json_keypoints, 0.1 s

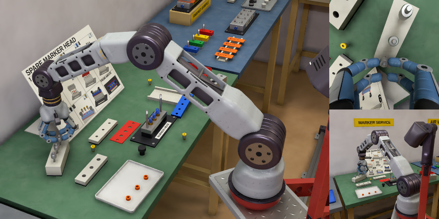R 801 -460 57, -1 0 -100, 100 -5 -1, 15, tips 18 -16 131, 18 16 131, -18 13 130, -18 -13 131. Base. Camera 1003 909 1078, -33 -76 -56, -91 41 0
{"arm": {"points": [802.2, -460.1, 177.4, 783.6, -458.7, 57.6, 818.6, -460.4, 57.3], "thumb": [18.4, -15.6, 130.8], "index": [18.4, 15.5, 130.9], "middle": [-18.4, 13.1, 130.4], "ring": [-18.4, -12.9, 130.5]}, "base": [0.0, 0.0, 0.000]}

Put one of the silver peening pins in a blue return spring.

{"arm": {"points": [802.2, -460.1, 177.2, 790.9, -459.1, 57.3, 811.3, -460.1, 57.1], "thumb": [18.4, -12.6, 127.8], "index": [18.4, 8.5, 126.9], "middle": [-18.4, 8.1, 126.4], "ring": [-18.4, -7.9, 126.5]}, "base": [-0.1, 0.1, 0.000]}
